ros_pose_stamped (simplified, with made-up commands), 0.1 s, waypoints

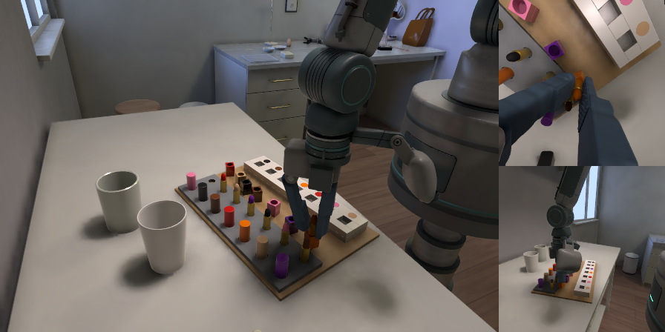R 503 120 58, -2 3 -100, -77 63 3, 12. Base. Camera 765 482 419, -31 -81 -50, -94 34 3
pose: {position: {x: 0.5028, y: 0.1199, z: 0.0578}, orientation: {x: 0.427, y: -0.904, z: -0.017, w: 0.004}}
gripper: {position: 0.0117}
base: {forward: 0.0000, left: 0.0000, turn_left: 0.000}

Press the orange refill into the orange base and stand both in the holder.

pose: {position: {x: 0.4884, y: 0.0814, z: 0.0853}, orientation: {x: 0.427, y: -0.904, z: -0.017, w: 0.002}}
gripper: {position: 0.0000}
base: {forward: -0.0003, left: -0.0001, turn_left: 0.000}
